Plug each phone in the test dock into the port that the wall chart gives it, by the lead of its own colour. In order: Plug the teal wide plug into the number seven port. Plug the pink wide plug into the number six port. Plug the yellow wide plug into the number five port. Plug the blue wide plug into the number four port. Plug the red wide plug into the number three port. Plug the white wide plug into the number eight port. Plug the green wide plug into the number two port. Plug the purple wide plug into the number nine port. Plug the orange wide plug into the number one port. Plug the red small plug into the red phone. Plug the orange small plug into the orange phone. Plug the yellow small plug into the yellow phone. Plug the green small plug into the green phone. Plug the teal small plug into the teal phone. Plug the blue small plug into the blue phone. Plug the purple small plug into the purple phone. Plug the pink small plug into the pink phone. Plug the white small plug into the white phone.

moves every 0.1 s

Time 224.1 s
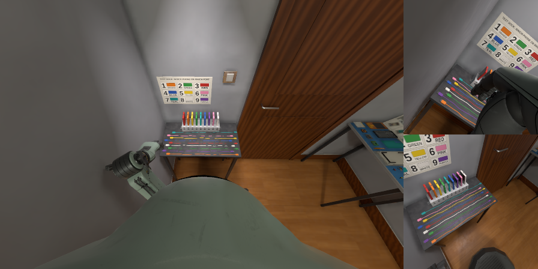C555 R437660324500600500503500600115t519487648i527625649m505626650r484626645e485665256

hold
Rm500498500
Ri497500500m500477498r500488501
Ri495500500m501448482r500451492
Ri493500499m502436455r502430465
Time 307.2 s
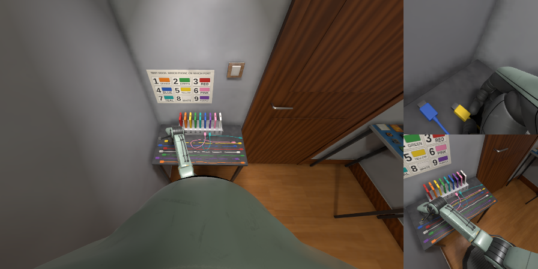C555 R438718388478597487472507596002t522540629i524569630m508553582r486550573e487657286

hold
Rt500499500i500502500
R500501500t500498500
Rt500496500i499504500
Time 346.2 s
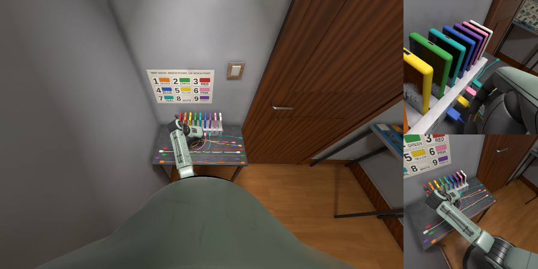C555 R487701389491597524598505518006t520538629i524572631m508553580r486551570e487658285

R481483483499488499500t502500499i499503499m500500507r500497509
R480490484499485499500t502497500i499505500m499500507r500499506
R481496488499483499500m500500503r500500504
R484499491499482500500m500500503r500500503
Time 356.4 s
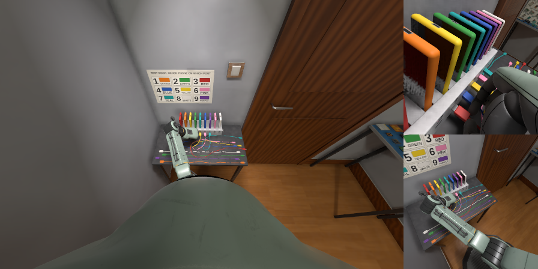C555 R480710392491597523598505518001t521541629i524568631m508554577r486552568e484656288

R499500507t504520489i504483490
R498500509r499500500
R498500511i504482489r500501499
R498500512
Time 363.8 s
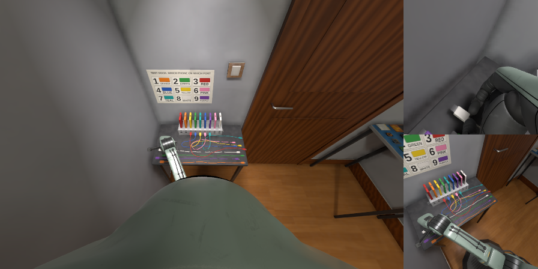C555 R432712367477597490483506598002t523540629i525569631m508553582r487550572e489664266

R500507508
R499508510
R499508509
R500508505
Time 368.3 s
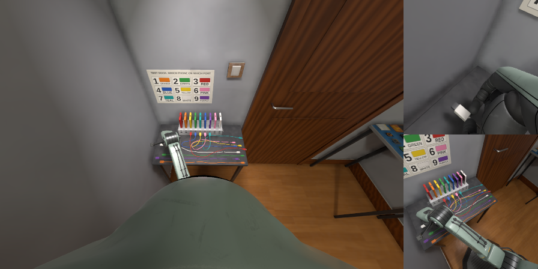C555 R437701372477597492480503598001t523540629i524569630m508552581r487550573e490663268

R535467502499510500500t501505497i501495498m500500497
R540478502499515500500t501506497m500500497r500501497
R541489502499517499500t501507497i501494497m500501497r500501498
R539496503499518499500i501493497r500501498
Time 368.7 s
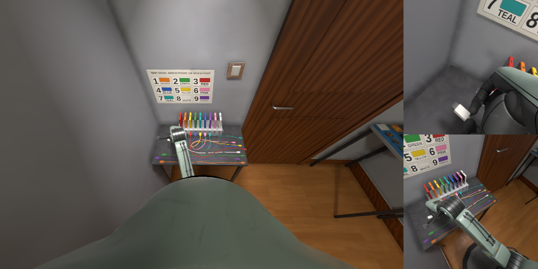C555 R453691373475597497499503600002t523540628i525569631m508553577r487551569e493664266

R538500503499518500500
R537501503499518500500t500508497
R537501503500519499500
R536502502500519499500
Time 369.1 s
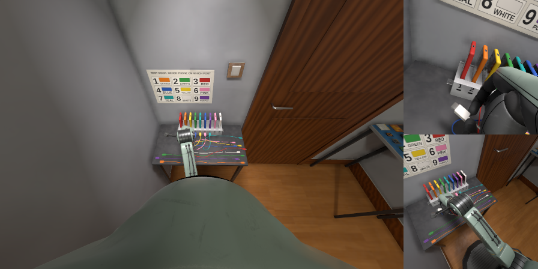C555 R470691374475597503527504596002t522540629i524569631m508554576r487552568e495665263

R536502502500518500500
R536501503500518500500
R536501503499519499500
R537501503499519499500
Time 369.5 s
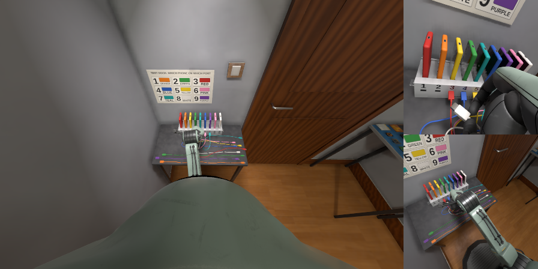C555 R486692375476597509553505585002t522540629i524569631m508554576r487552568e497665262

R536501503500518499500
R536501503500518499500
R535501503499519499500
R535501503499519500500
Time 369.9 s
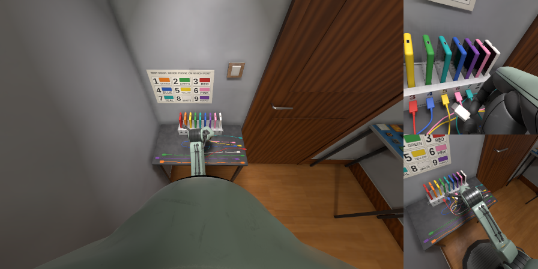C555 R502692377479597515574505567002t522540629i524569631m508554576r487552568e498665264

R534505503500518500500
R533508505500518499500t502507497i501494497r500500499
R530515507500518499500t502508496i502493496
R526522509500518499500
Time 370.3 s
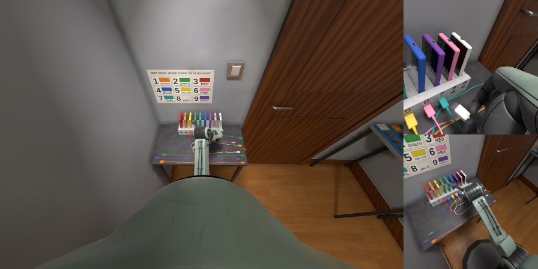C555 R517696379484597520590506544002t523540629i524569631m508554576r487552567e499664268

R521528510499516499500i501493496
R515529511500513500500
R510524511500510500500
R506515513500506499500
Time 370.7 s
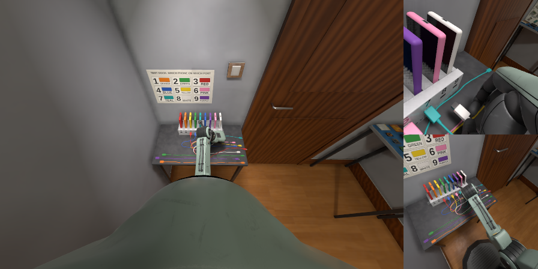C555 R525708383488597522597506524002t523540629i524568631m508554576r487552567e500662274

R502508514500503499500
R500503514
R500501509t500507497i501494497
Rt500505498i501496498
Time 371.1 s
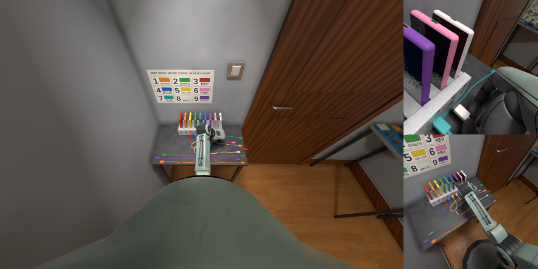C555 R525710389489597522597506522002t523540629i524568631m508554576r487552567e500660280

Rt500504498i501497498r500500501
Rm500500501r500500502
Rm500499502r500499502
Rr500499502
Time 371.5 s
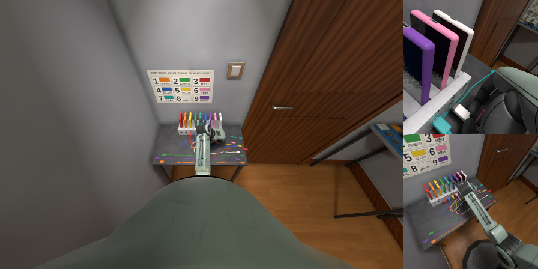C555 R525710389489597523597506522002t523540629i525569631m508554577r487551569e500660280

hold
R500499501498500500500
R500498502496499500500
R500499504496499500500
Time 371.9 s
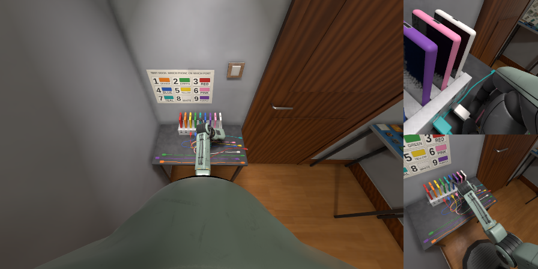C555 R525710389489597520597506522001t523540629i525569631m508553578r487551570e500660282

R500500504
R500500504
R500499505
Rt501505498i500496499
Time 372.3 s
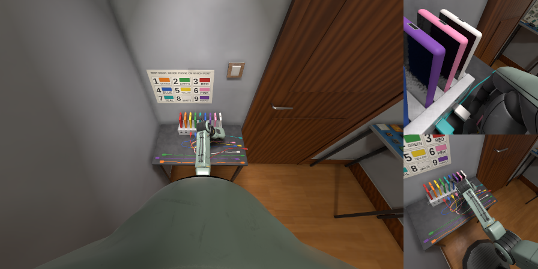C555 R525710391489598518597507522002t522540629i525569631m508553578r487551570e500659284

Rt502506497i501495498m500501499r500501499
Rt502507497r500501498
Ri501494497m500501498
Rt502510495i501492496m500500499
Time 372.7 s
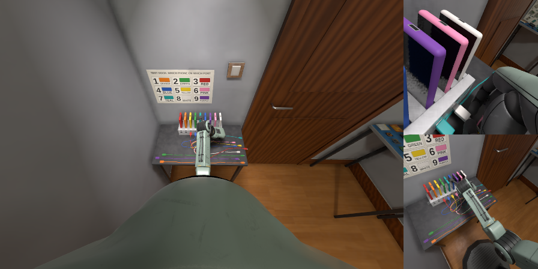C555 R525710391489598518597507522002t522540629i525569631m508554577r487552568e500659284

R499500504t503515492i502487493m500499500r500500501
R499500507t504519489i504483490
R499499509r499500500
R499498510t505520490m500501499r500500499
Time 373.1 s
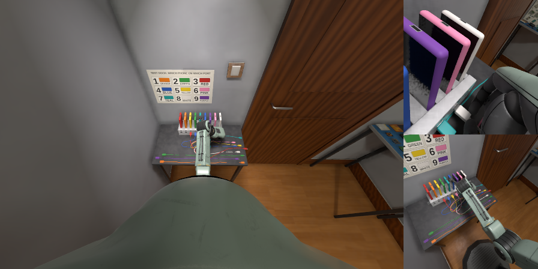C555 R525710392489598517597507522001t521540629i524569631m508553577r486551569e500658286

R498498511
R497498513
hold
Rt505519489i504482489
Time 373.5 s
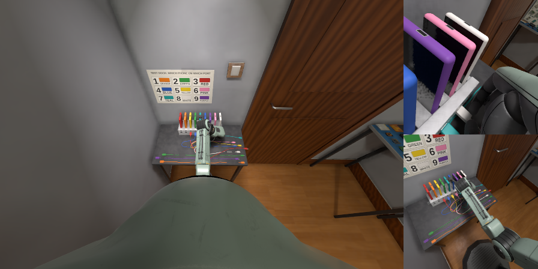C555 R525710394489598517597507522002t519540629i524569631m508554576r487551568e500658288

hold
hold
hold
hold
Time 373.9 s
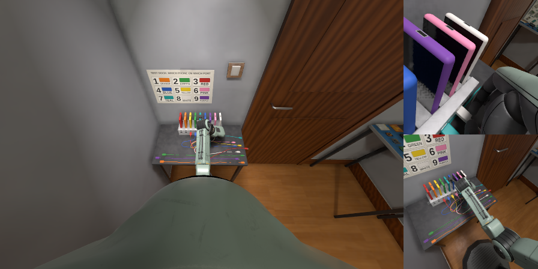C555 R525710394489598517597507521002t519540629i524569631m508554576r487551568e500658288

R499500504t503510495i502490495
R500500501t500499500i500499500
R500499497i500501500
R500496493
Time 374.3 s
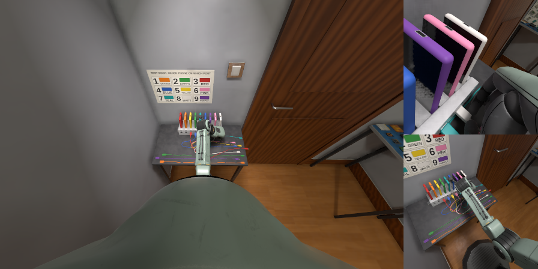C555 R525709393489598518597507522003t520540629i524569632m508554576r487551568e500658285

R500488491t500498500i500502500
R498479491500499500500i500502500
R491477487500495499500t501498500i499504500m500499506r500498505
R483480483499491499500t502501499i500502499m500498509r500497508
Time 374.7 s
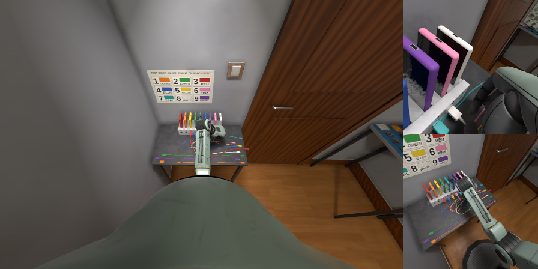C555 R524702388489598518597506525006t520538629i524572631m508554577r487551569e499660281

R476486481499487499500t502498499i499504499m500498509r500497508
R471492482499484499500t502497499i500504499m500500507r500499506
R469497485500483500500t501497500m500500505r500500504
R469500488500482501500i500502500
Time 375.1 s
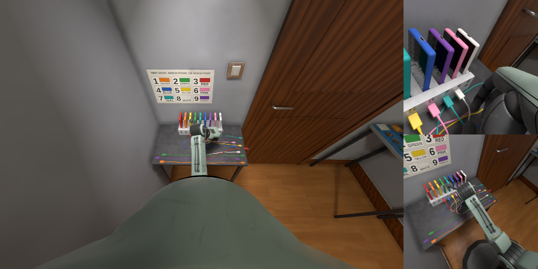C555 R512697381487598515589505546010t522536628i524576630m508552588r487548578e498663271

R470501489500482502500
R470501489500482502500r500500501
R471501489500482501500
R471501489500483501500
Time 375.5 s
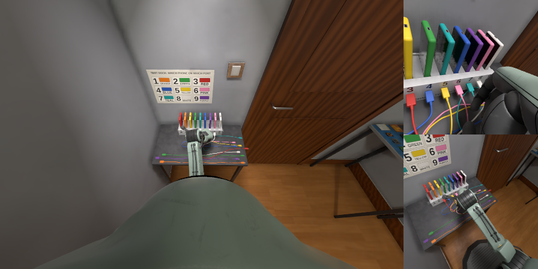C555 R498698376483598510572506569010t522536628i524577630m508552589r487548580e497665263

R470501489500483502500
R470501490500482502500
R470501490500482501500
R471501490500483501500
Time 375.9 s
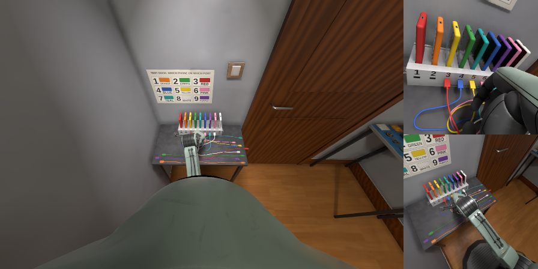C555 R484698371479598505551506586010t522536628i524577630m508552589r487548580e497666258

R471501489500483502500
R470501489500482502500
R470501490500482501500
R470501490500483501500
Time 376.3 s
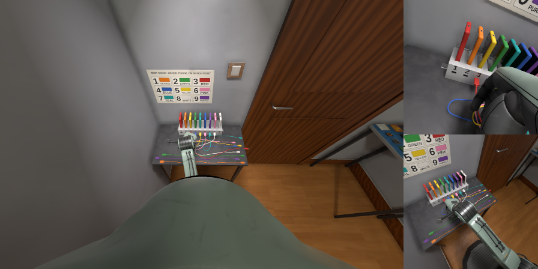C555 R471699366478597499526507596010t522536628i524577630m508552589r487548580e497666255

R470501490500483502500
R470501490500482502500
R470502490500482502500
R469503490500483502500
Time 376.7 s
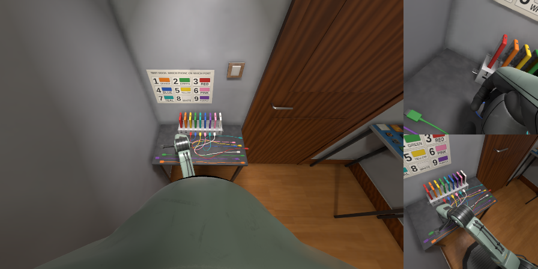C555 R457699361477597493499507600010t522536628i524577630m508552589r487548580e496666255

R469508492500486501500
R470513494500490501500
R474518496500494501500
R480519499
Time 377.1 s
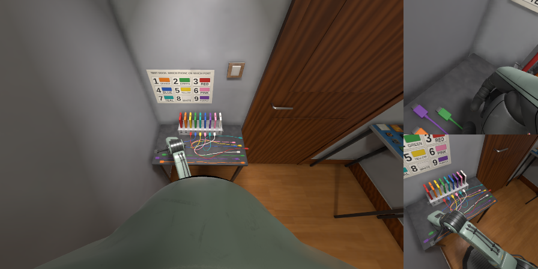C555 R444705358478597490483507598010t522536628i524577630m508552589r487548580e495666256

R490513500
hold
R500500500
hold
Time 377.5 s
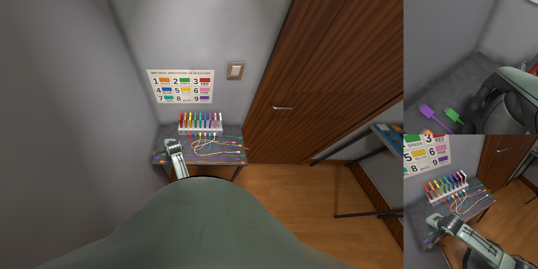C555 R441708358478597490483507598010t522536628i524577630m508552589r487548580e494666256

R499501500t500501500i500499500
R495509502t500502499i500498499r500500499
R490516504t500501500i500499500r500500501
R491517504t500501500i500499500r500500499
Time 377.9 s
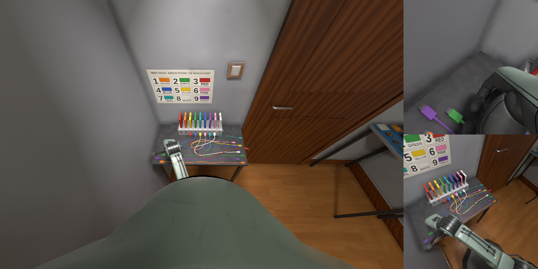C555 R439712359477597489483507598008t522537628i524576630m508552589r487548579e494666257

R495514503t500500501i500500501r500500501
R499513501
R500512500
R500508500
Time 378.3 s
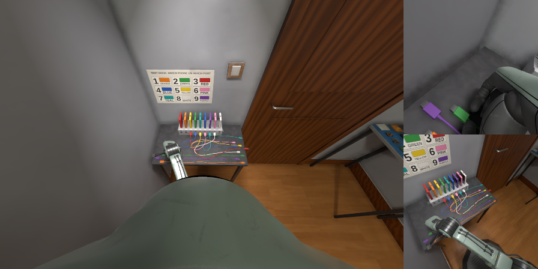C555 R438718360477597490483506598008t522537629i524575630m508552589r487548580e493666258

hold
hold
Rt500501500i500499501
Rt500504500i500496501
hold
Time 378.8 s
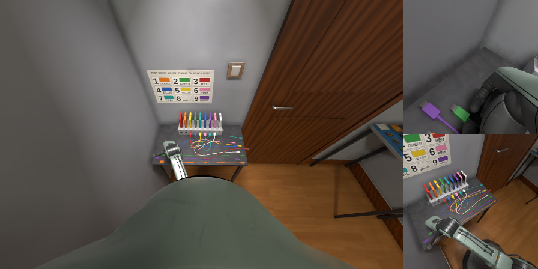C555 R438718361477597490483506598005t522539629i524573630m508552589r487548580e493666258

Rt500504500i500496501
Rt500503500i500496501
Rt500503500i500496501
R501503498t500499499i500499500
